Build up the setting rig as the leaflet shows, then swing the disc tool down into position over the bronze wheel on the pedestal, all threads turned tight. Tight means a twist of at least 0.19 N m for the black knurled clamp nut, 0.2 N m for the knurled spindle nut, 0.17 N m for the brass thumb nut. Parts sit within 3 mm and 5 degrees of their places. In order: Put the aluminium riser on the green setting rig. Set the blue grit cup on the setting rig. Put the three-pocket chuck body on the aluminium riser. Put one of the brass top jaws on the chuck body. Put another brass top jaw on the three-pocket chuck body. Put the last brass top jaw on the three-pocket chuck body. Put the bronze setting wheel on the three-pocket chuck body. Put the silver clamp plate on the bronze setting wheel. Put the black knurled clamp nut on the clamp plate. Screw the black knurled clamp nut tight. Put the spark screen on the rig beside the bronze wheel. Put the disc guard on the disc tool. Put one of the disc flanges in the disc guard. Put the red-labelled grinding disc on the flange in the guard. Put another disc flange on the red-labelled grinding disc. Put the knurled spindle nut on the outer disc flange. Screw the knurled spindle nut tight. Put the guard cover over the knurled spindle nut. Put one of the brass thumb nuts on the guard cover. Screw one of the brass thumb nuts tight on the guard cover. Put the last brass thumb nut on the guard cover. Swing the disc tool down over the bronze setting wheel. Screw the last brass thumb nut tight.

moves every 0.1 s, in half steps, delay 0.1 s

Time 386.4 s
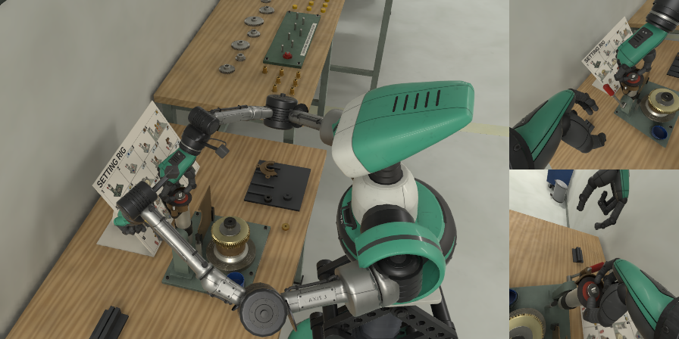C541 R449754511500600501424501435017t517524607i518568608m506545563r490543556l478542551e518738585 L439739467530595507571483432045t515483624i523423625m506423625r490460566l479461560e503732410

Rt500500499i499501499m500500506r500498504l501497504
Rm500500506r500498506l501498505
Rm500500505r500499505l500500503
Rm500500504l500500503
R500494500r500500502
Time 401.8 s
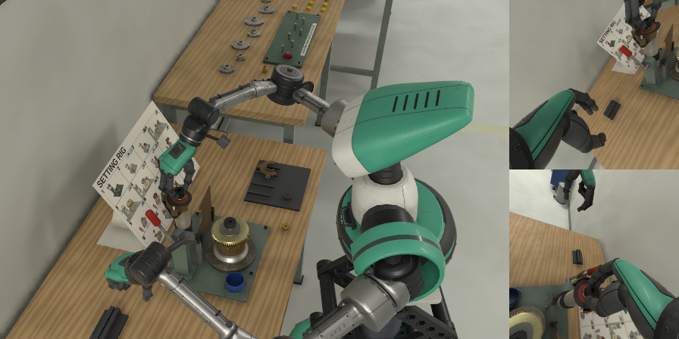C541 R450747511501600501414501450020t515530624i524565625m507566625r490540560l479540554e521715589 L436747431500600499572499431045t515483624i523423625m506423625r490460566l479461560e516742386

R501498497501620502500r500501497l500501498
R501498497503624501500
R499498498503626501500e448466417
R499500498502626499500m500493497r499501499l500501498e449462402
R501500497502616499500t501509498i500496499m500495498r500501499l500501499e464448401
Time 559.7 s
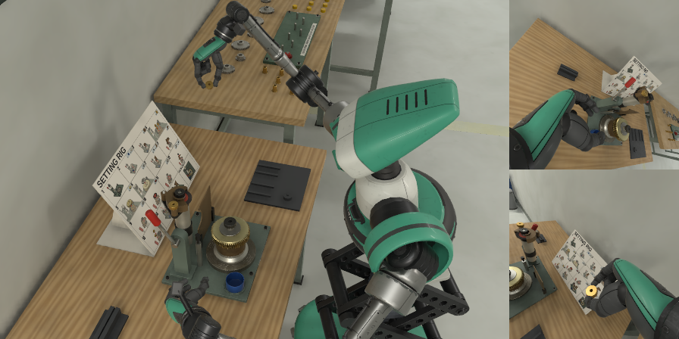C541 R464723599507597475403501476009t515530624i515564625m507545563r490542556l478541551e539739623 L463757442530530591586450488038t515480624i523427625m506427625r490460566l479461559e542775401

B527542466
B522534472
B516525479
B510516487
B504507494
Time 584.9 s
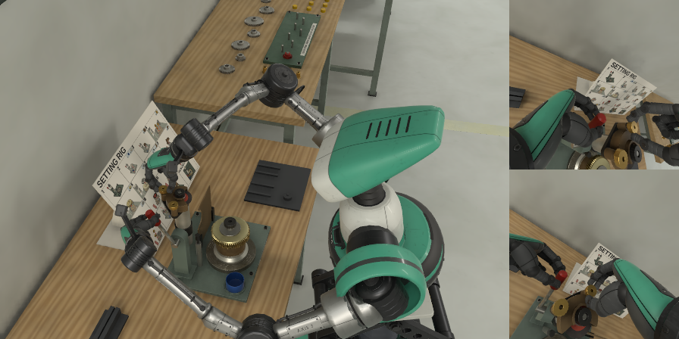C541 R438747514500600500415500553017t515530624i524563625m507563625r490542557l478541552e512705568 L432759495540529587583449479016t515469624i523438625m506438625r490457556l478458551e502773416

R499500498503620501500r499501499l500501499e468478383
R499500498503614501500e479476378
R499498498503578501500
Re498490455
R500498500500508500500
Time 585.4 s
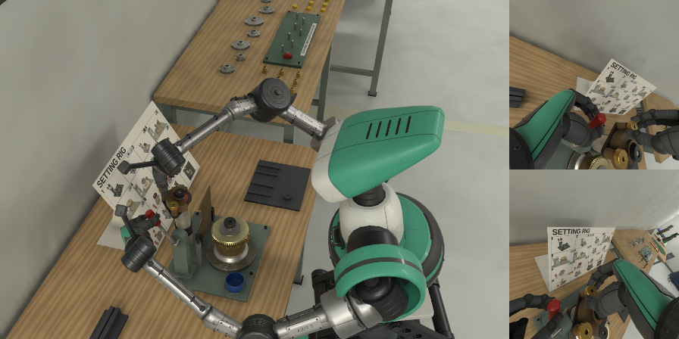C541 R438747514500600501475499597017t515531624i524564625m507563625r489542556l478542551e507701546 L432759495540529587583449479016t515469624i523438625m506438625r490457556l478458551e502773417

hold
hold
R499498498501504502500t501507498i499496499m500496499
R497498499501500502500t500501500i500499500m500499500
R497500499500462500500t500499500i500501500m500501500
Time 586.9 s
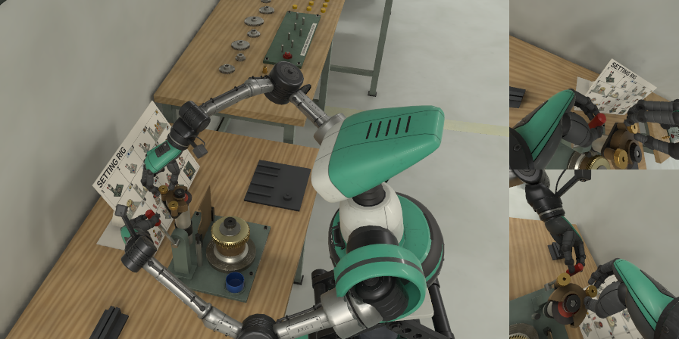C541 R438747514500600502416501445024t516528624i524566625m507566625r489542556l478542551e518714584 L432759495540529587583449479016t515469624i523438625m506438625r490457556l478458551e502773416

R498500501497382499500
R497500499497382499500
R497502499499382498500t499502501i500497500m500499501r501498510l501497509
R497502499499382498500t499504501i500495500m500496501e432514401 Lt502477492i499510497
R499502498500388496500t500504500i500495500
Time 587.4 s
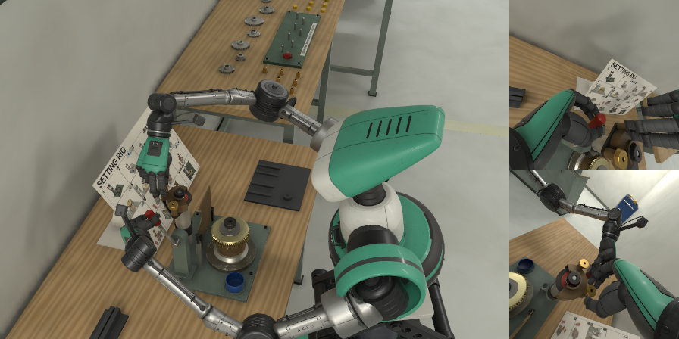C541 R438747514499600502503502400021t515529625i524565626m507565625r490540563l479539558e505723572 L432759495540529587583449479016t515469624i523438625m506438625r490457556l478458551e502773416

R502500499501422497500i500498499m500499499
R502500499501468497500t501507497i499496498m500498498r500500499l500501499
R501500502502532499500t500514496i499495498m499497498r500500497l501500497
R501500502502582499500t500515495i499494498m499495498l501500497e542494594
R503498501501610502500r500500497l501500497
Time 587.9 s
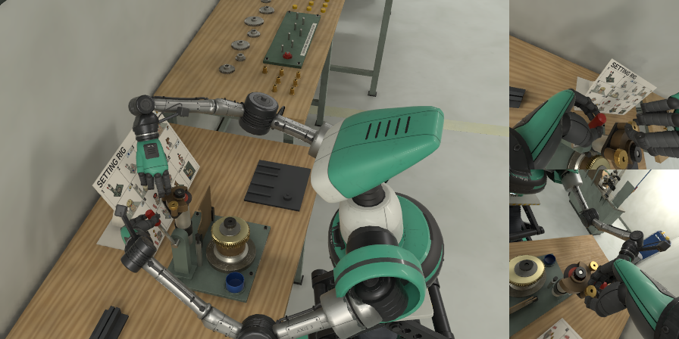C541 R438747514500600502520502402018t515530624i524563625m506563624r491540564l479539558e501723563 L432759495540529587583449478016t515469624i523438625m506438625r490457556l478458551e502773416

R502498499498616501500i499493498r499500497
R502500499498618501500l500500498e562474573
R501498497498618501500r500500497l500500498
R501498497499618503500e544446521
R501498497501618502500t503513496r500501497l500501498
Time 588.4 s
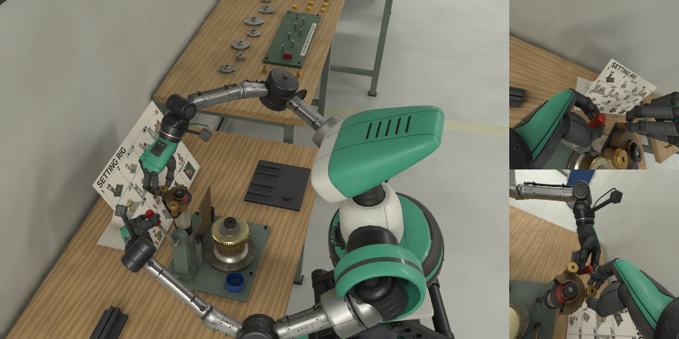C541 R438747514501600501428501431017t513531624i524563625m506564625r490540560l479539554e515717584 L432759495540529587583449479016t515469624i523438625m506438625r490457556l478458551e502773416

R501498497501618502500
R499498498501618502500e495440447
R499498498501618502500t504513497m500494498r500501498l500501498
R499498498502620499500e475446408
R497498499502620499500
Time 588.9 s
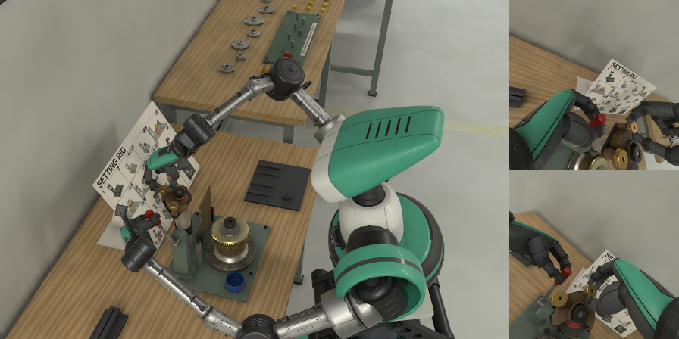C541 R438747514500600500403500525017t514531624i524563625m506564625r490541557l478541552e518703576 L432759495540529587583449479016t515469624i523438625m506438625r490457556l478458551e502773416

R497498499503620501500r499502499l500501499
R499500498503620501500e462494384
R499498498503614498500t503511497i499495499m500496499r500501500
R499498498503580498500t501504499i499498500m500499500r500499500
R500498500t500499500i500501500m500501500l500499501
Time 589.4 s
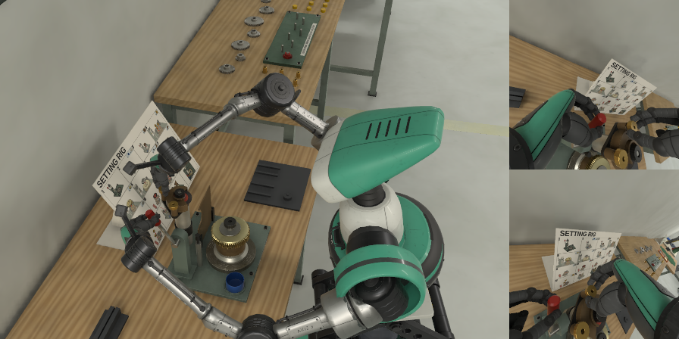C541 R438746514499600501469499595018t514531624i524563625m506564625r490543556l478542551e509699550 L432759495540529587583449479016t515469624i523438625m506438625r490457556l478458551e502773416

R501498502500474500500r500499500
R501500502499420498500t501498500i500502500m500502500e526482570
R501498502499390498500i500502500m500502500
R503498501502382499500t500499500e540500606
R503500501500382500500m500500499
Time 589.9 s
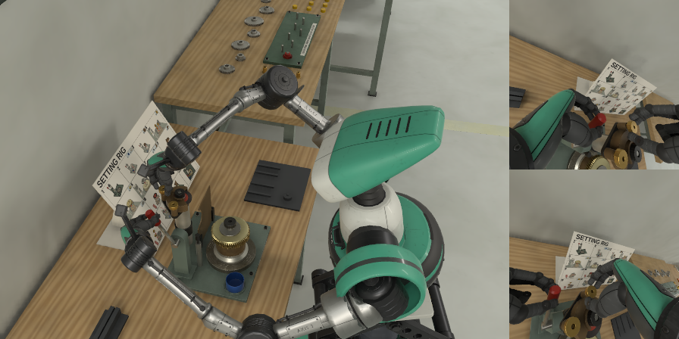C541 R438746514500600501429499570023t514528624i524566625m506566625r490542556l478541551e512698557 L432759495540529587583449479016t515469624i523438625m506438625r490457556l478458551e502773416

R500500500499382498500t500499500m500499500r500500502l501500501e531536600
R499500503499382498500m501500500r500499504l501498502
R499500503500382500500t500498500r500499504l501498502e518554572
R499502503498384501500r500500502l501499502
R498500501497386499500r500500501
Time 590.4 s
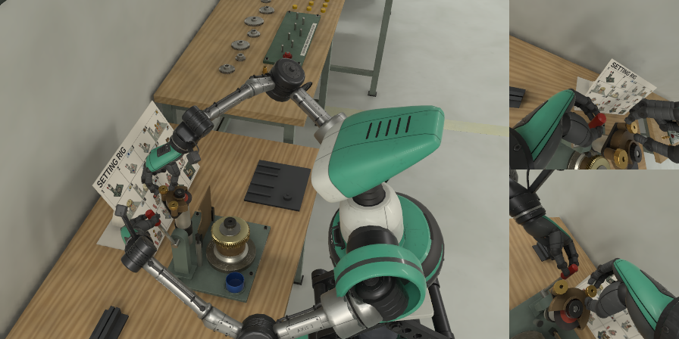C541 R438747514500600502406501466025t514527624i524566625m507567625r490541560l478539554e519710583 L432759495540529587583449479016t515469624i523438625m506438625r490457556l478458551e502773416

R497500502499386498500m499500500e477554508
R497500502499384498500r500499502l500500501
R498500501499382498500i500501500r500500502l500500503
R498502501498380497500t501501500i500499500m500499500r500499506l500500505e439534433
R497502499498380497500t501505500i500495500m501496500
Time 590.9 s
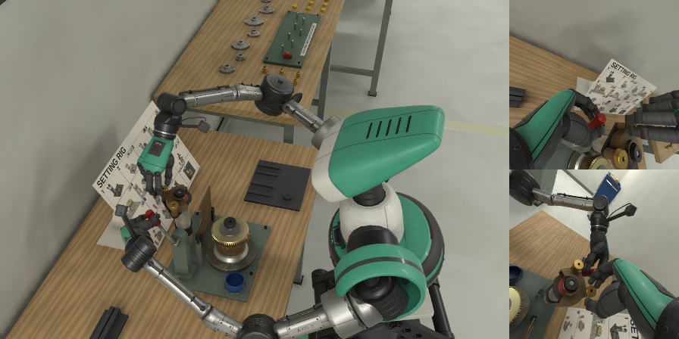C541 R438747514499600502468502405025t514526624i524567625m506567625r490541562l478539556e512720581 L432759495540529587583449479016t515469624i523438625m506438625r490457556l478458551e502773416

R499502498498384497500i500495500r500500503
R501502497499414498500t500504500i499500500m500496500e458502402
R502502499499458498500t500501500i499498500m500499500
R501500502502520499500t500508498i499496499m500498499r500500498l501500499
R501500502502572499500t500511496i499493498m500497498r500500497l501500497e536496583
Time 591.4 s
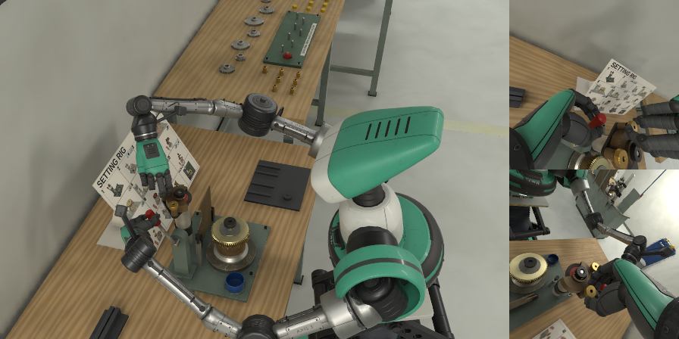C541 R438747514499600502530502405020t515529625i524564626m506563625r490540566l479539559e501722562 L432759495540529587583449478016t515469624i523438625m506438625r490457556l478458551e502773416

R501500502500606500500t501511497i499495498
R503500501498616501500t502511497i499494498m500496498r500500497l501500497e565480599
R502498499498618501500t503511497i499493498m500495498r500500497l500500498
R502498499498620501500t503512497m499494498l500500498
R502498499498618501500r500500497l500500498e545454527
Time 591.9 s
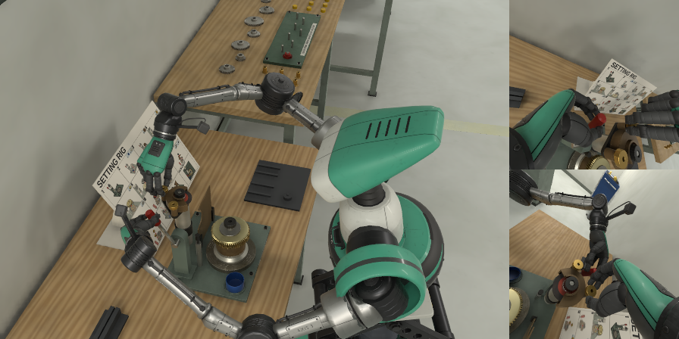C541 R438747514500600502448502415018t514530624i524564625m507564625r490540561l479539555e513719581 L432759495540529587583449479016t515469624i523438625m506438625r490457556l478458551e502773416

R501498497498616501500l500501498
R501498497499614503500r500501497l500501498
R501498497501616502500e503434452
R499498498501618502500
R499498498501620502500r499501498l500501499
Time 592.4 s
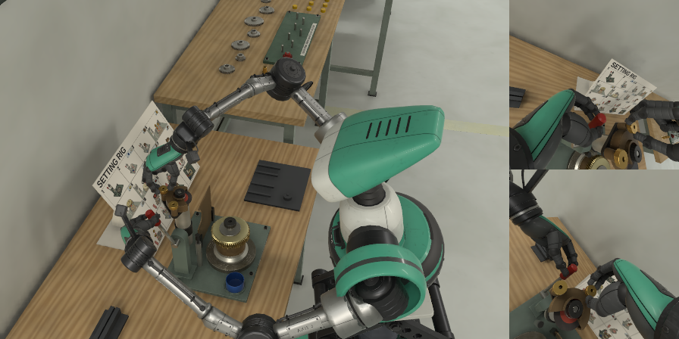C541 R438747514501600501400501498017t514531624i524564625m505563625r491541558l479540552e519706580 L432759495540529587583449479016t515469624i523438625m506438625r490457556l478458551e502773416

R499498498501620502500e468456396
R499498498503620501500
R497498499503620501500r500502499l500501499
R497498499503620501500e459506383
R499498498503592501500
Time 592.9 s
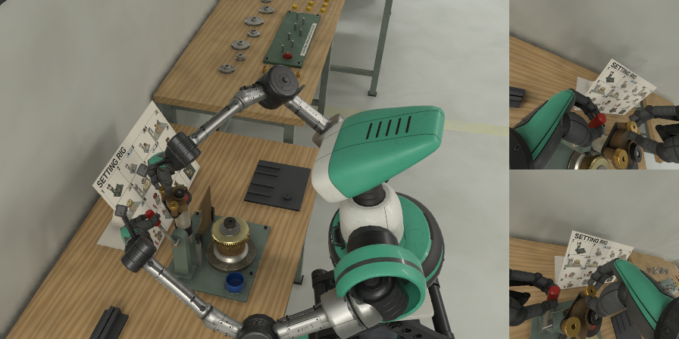C541 R438747514500600500447500585017t514530624i524563625m505563624r490542556l478542551e512697557 L432759495540529587583449479016t515469624i523438625m506438625r490457556l478458551e502773416

R499498498503548501500
hold
R500498500500502500500
hold
Rt502509498i499495499m500497499
R500498500500504500500t501503500i500499500m500499500
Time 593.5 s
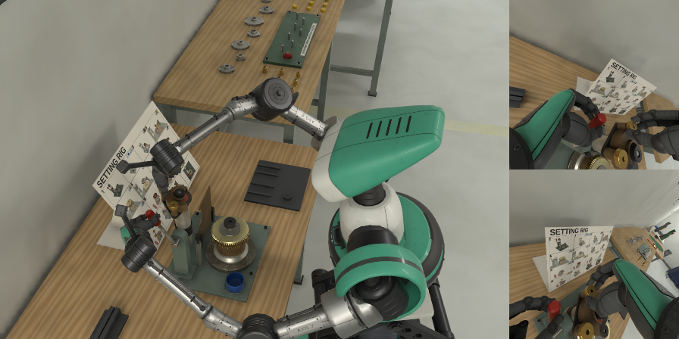C541 R438746514499600501475499597018t514530624i524564625m505563625r490543556l478542551e508699545 L432759495540529587583449479016t515469624i523438625m506438625r490457556l478458551e502773416

R500500500500498500500t500499500i500501500m500501500
R498500501500456500500t500499500i500501500m500501500
R498500501500412500500t500498500i500502500m500502500e531482579
R501498502500388500500t500498500
R503500501499382498500e539506609
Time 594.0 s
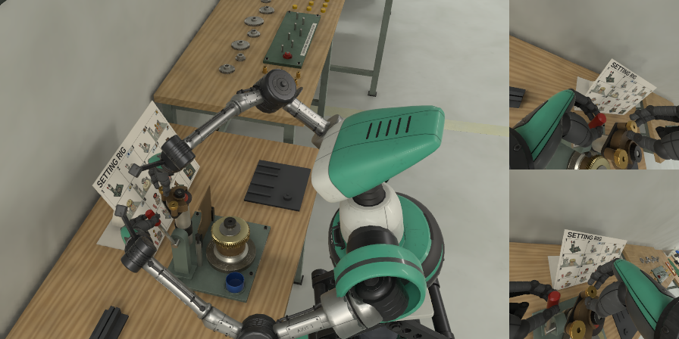C541 R438747514499600501441499581022t514528624i524566626m505565625r490543556l478542551e511698553 L432759495540529587583449479016t515469624i523438625m506438625r490457556l478458551e502773417

R501500502499382498500
R501500502500382500500i500501500m500501500r500499502l500500502e532538601
R501500502498382501500
R500500500497382499500t500498500e515556572
R499502503497384499500r500500502l500499501
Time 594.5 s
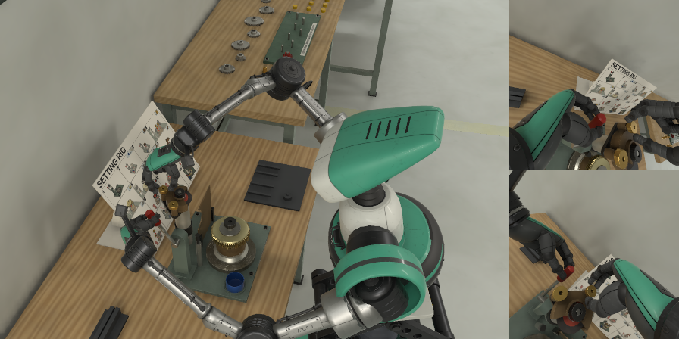C541 R438747514500600502400500491024t514528624i524567626m505567625r490542557l478542552e518704578 L432759495540529587583449479016t515469624i523438625m506438625r490457556l478458551e502773416

R498500501497386499500r500500503l500500501
R498502504499386498500t501500500m501500500r500500504l501497503
R497500502499384498500l501499503e461546481
R498502501499382498500l500500503
R497502499496382498500t500502500i500496500m500497500r500498505l501499504
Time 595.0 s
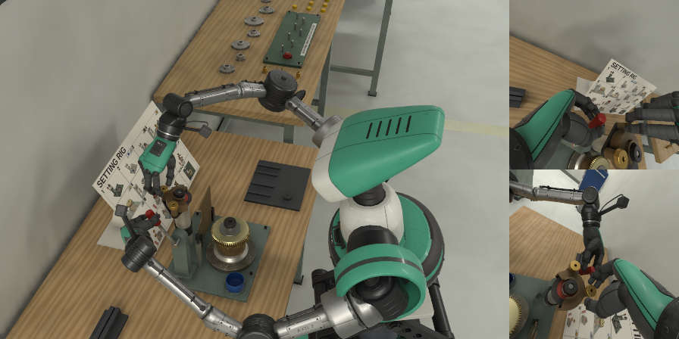C541 R438747515499600503463502407025t515526624i524567626m506567625r490542562l478540556e512719580 L432759495540529587583449479016t515469624i523438625m506438625r490457556l478458551e502773416

R497502499498382497500t500505500i500494500m500495500e436518403
R499502498498388497500m500495500
R501500497499422498500t500504500i499498499m500501500l500500501
R502502499499470498500i499496499m500498499
R501502502502532499500t500509497i499494498m500496498r500500498l500500498
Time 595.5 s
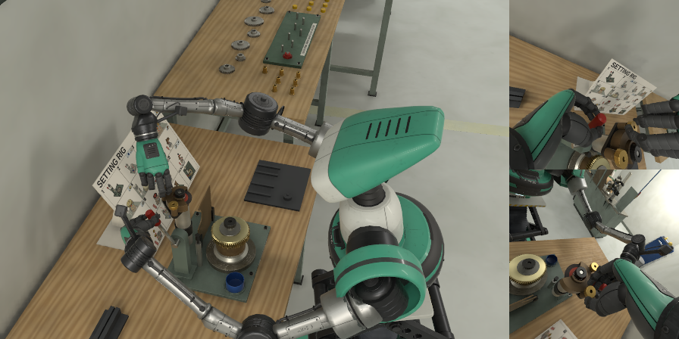C541 R438747514499600501535501406020t515529625i524564626m506564626r490540566l479539560e501722561 L432759495540529587583449478016t515469624i523438625m506438625r490457556l478458551e502773416

R501502502502580499500t501514496i499492498m500493498r500500497e541492592
R501500502501608502500t501515496m500494498l501500497
R501500502501618502500t502514496i498492498m500493498r500500497l501501497
R500500500498620501500r500500497e564468572
R500500500498620501500t503513496m499492497r500500497l500500498
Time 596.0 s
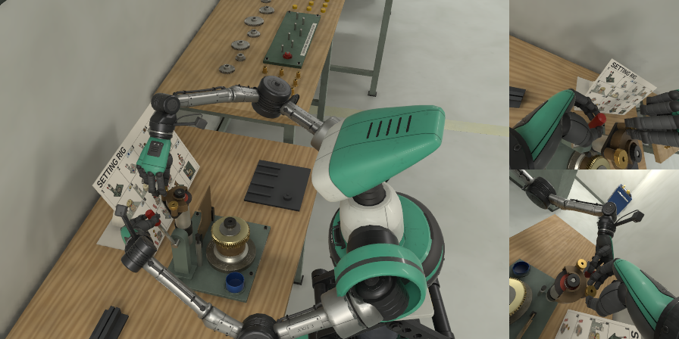C541 R438747514500600502453502412017t514530624i524563626m507563625r490540562l479540555e513718581 L432759495540529587583449479016t515469624i523438625m506438625r490457556l478458551e502773416

R502500499499618503500r500500497l500500498
R502500499499614503500
R500500500499614503500m500493497r500501497l500501498e515440473
R499500498501616502500
R499500498501620502500e488438426
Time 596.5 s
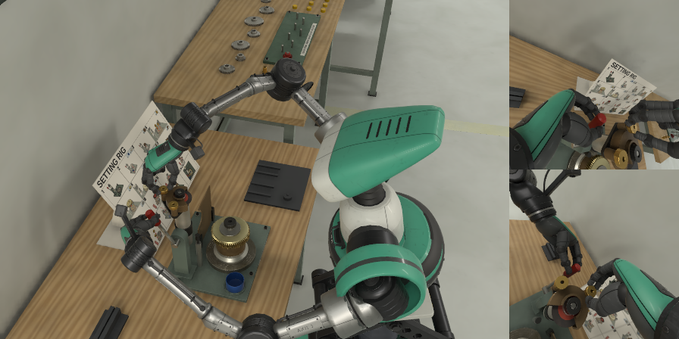C541 R438747514500600501400500492017t514530624i524563626m506563625r490541558l479541553e519705579 L432759495540529587583449479016t515469624i523438625m506438625r490457556l478458551e502773416

R499500498501620502500r500501498l500501498
R500500500503620501500e471458397
R500500500502618499500
R500500500502620499500r499502499
R499500498503616501500e462512388
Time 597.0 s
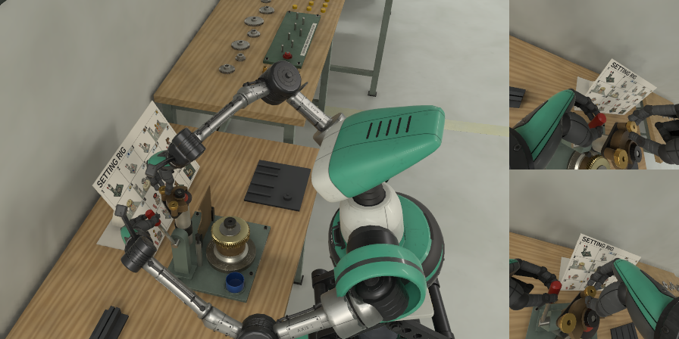C541 R438747514500600500434500575017t515530624i524563626m506563625r490542556l478542551e514696561 L432759495540529587583449479016t515469624i523438625m506438625r490457556l478458551e502772416

R499498498503580501500
R500498500502536499500
hold
R500500500500500500500
hold
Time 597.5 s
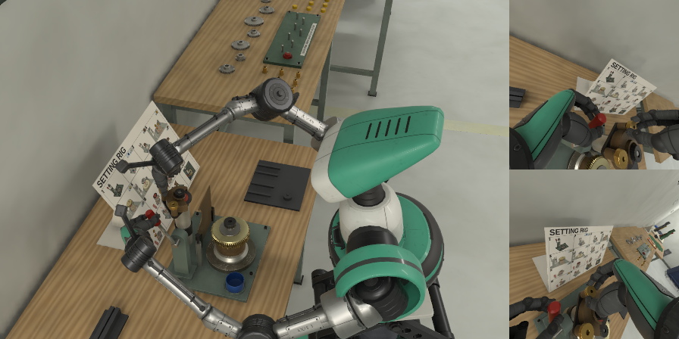C541 R438746514500600501476499597017t515530624i524563626m506563625r490543556l478542551e508699545 L432759495540529587583449479016t515469624i523438625m506438625r490457556l478458551e502773416

hold
R500500500500504500500t501508498i499495499m500496499
R500500500500500500500t500501500i500499500m500499500
R500500500500460500500t500499500i500501500m500501500e514486533
R500500500499414498500t500499500i500502500m500501500
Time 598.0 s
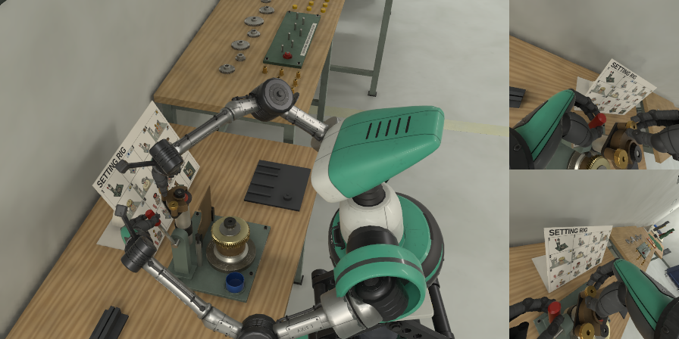C541 R438746514499600501468499595020t514529624i524564626m506564626r490543556l478542551e509698547 L432759495540529587583449478016t515469624i523438625m506438625r490457556l478458551e502773416

R501500502499388498500t500498500i500502500m500502500e539488605
R501500502500384500500t500498500i500502500m500502500
R500498500500382500500t500498500e538518607
R500500500499382498500t500499500i500503500r500498502l500499502
R501500502497382499500r500498504l500499503
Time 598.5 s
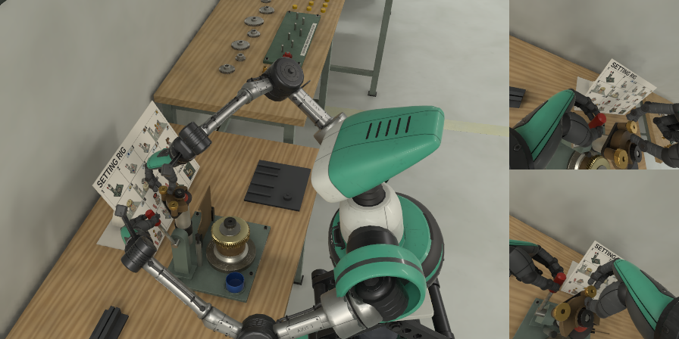C541 R438747514501600502403500524024t515528624i524567626m506567626r490543556l478541551e518700572 L432759495540529587583449479016t515469624i523438625m506438625r490457556l478458551e502773416

R501500502497382499500i500502499r500498502l501499502e516558576
R499500503497384499500r500500501l501500501
R499500503497386499500r500501501 Li499510496m499507497
R498502504497386499500r500500501l500500501e476558511
R497500502497384499500i500499500r500500502l500500502
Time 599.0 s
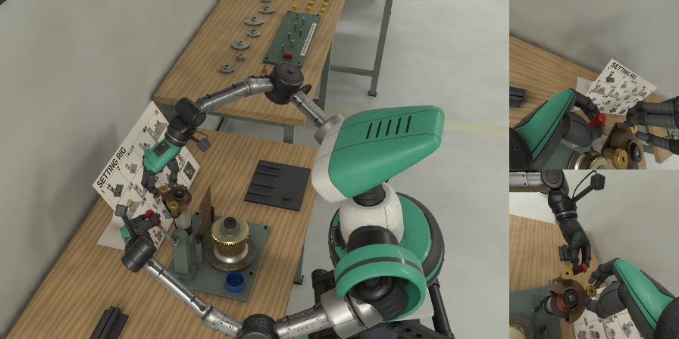C541 R438747514500600502428502431026t515527624i524569625m506567626r490541559l478541553e517715584 L432759495540529587583449479016t515469624i524438625m506438625r490457556l478458551e502773416

R496500500497384499500
R497502499499382498500t500502500i500498500m500497500r500499506l501499506e439530433
R499502498499382498500t500505500i500495500m500494500
R499500498498386497500
R501502497500418496500t500504500i500495500m500500499
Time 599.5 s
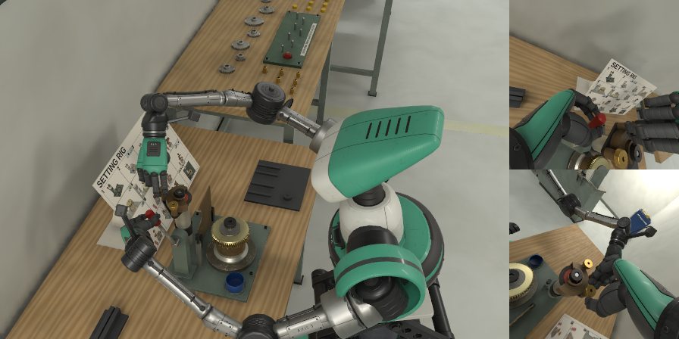C541 R438747514498600501520502402020t515529624i524565626m506564626r490540566l479539560e503722566 L432759495540529587583449479016t515469624i524438625m506438625r490457556l478458551e502773416

Rt500502499i499499499m500498498
R503500501502526499500t501508498i499498499m500496498r500500498l500500498e513492532
R501500502502578499500t501510497i499498499m500495499r500500497
R502500503500608500500l501500497
R503500501498616501500t502510497i499496499m500495498r500500497e565484599
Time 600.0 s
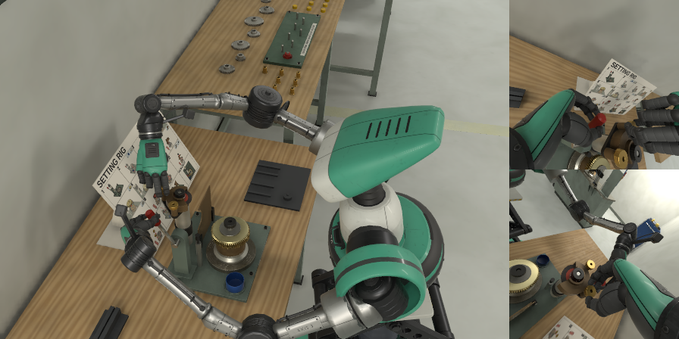C541 R438747514500600502504502400018t514530624i524564625m506563625r490540564l479539558e504721568 L432759495540529587583449479016t515469624i524438625m506438625r490457556l478458551e502773416

R502498499498618501500i499495499m500494498r500500497l501500497
R502498499498620501500t502511497m500493497e561456550
R502500499499618503500r500500497l500500498
R502500496499616503500l500500498
R501500497500616500500r500501497l500500498e516436472
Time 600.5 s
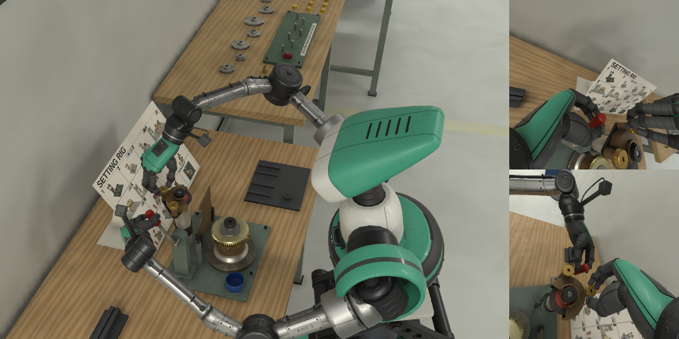C541 R438747515500600502417501444018t514531624i523564625m506563625r490540560l479540555e518713584 L432759495540529587583449479016t515469624i524438625m506438625r490457556l478458551e502773416

R501498497500618500500
R501498497501618502500t503511498l500501498
R499500498501620502500e480444408
R499498498501620502500t503510497r500501499
R498498497503620501500
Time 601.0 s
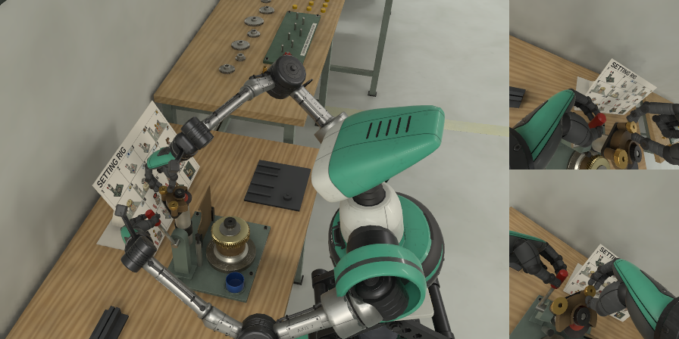C541 R438747514500600500413500550018t514531624i523564625m506563625r490541557l478540552e517697566 L432759495540529587583449479016t515469624i524438625m506438625r490457556l478458551e502773416

R496500498503620501500r499501499l500501499e462492384
R497498499503618501500
R499498498503586501500
R499498498503542501500t503512497r500502499
hold
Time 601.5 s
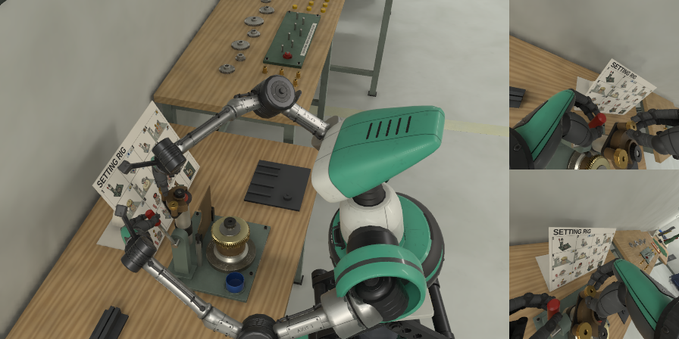C541 R438746514500600501473499596018t514530624i523564625m506562625r490542556l478541551e510697546 L432759495540529587583449478016t515469624i524438625m506438625r490457556l478458551e502773417

hold
R497498499500506500500t502507498i500497499m500496499
R497500499500502500500t500502500i500499500m500499500r500499500
R497500499500462500500t500499500i500501500m500501500
R498500501500414500500t500499500i500502500m500501500e532478576
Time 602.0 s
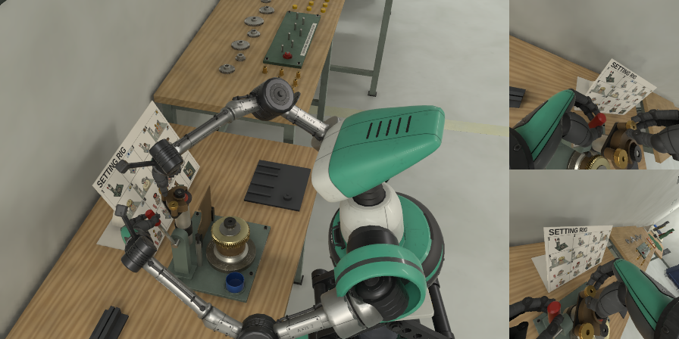C541 R438746514500600501468499595020t514529624i524565625m506564626r490543556l478541551e509698546 L432759495540529587583449478016t515469624i524438625m506438625r490457556l478458551e502773417

R501498502499388498500t500498500i500502500m500502500
R503500501499382498500m500501499e542500610
R500500500497382499500
R500500500498382501500t500499500i500501500m500502500r500499502l500499501
R501500502498382501500e525548592
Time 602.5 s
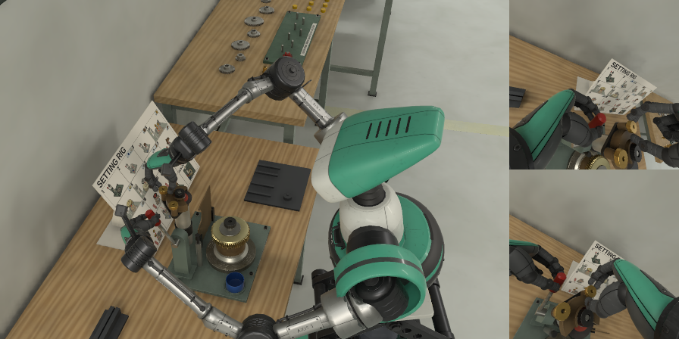C541 R438747514501600501406500534023t514528624i524566625m506566625r490542556l478541551e517697567 L432759495540529587583449479016t515469624i524438625m506438625r490457556l478458551e502773416

R501500502497382499500t500499500m500501500l500500501
R499500503497384499500t500498500r500500501l501500501
R498500504497388499500r500500502l501500502
R497500502497388499500e475556509
R498502501499388498500r500499504l500499504
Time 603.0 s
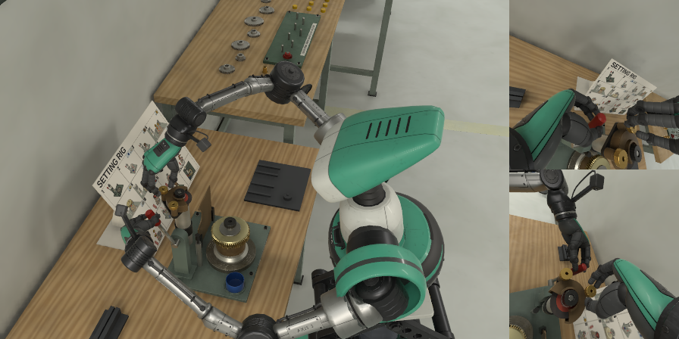C541 R438747514500600502421501439025t514527624i524567625m506567625r490541559l478541553e519711584 L432759495540529587583449479016t515469624i524438625m506438625r490457556l478458551e502773416

R497502499499386498500r500499505l500499504
R497502499499384498500t501501500i500498500m500499500r500499506l501499505e438532436
R497500499498382497500t501504500i500495500m500496500
R499500498498384497500i500495500
R501502497498414497500i500499499m500496500l500500501
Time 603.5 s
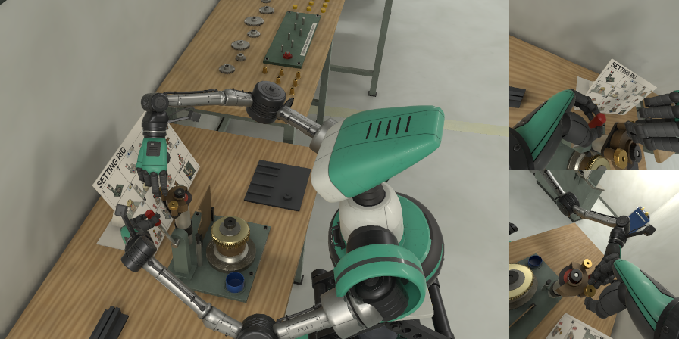C541 R438747514499600502509502400021t515529624i524565626m506565625r490540566l479539559e506721573 L432759495540529587583449479016t515469624i524438625m506438625r490457556l478458551e502773416

R502502499499458498500t500503500i500500499m500501500
R501500502502520499500t500503499i500497499m500499499e515494526
R501502502502574499500t500508498i499494499m500497499r500500498l500500498
R501500502500606500500t501511497i499492499m500494498r500500497l501500497e559488611
R501500502498616501500
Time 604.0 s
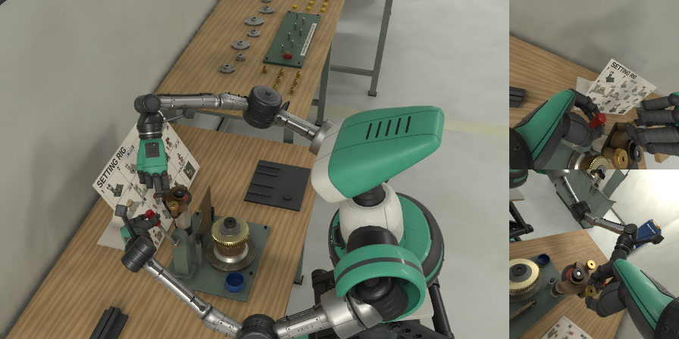C541 R438747514499600502505502400018t514530624i524564625m506564625r490540565l479539559e504721568 L432759495540529587583449479016t515469624i524438625m506438625r490457556l478458551e502773416

R503500501498618501500r500500497l501501497e566466575
R502502499498620501500r500500497
R502502499498618501500t503510497l500500498
R502500499498616501500r500500497l500500498e534442499
R501502497498614501500
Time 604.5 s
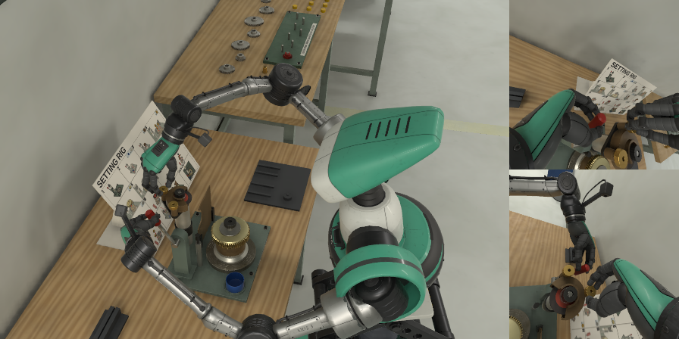C541 R438747514500600501418501442017t514531624i524563626m507564625r490540561l479540555e518713584 L432759495540529587583449479016t515469624i524438625m506438625r490457556l478458551e502773416

R499502498501616502500t504510498r500501497l500501498
R499502498501620502500e492436429
R499500498501622502500
R499500498501620502500t505510497r499501499l500501498e475452395
R498502501503620501500
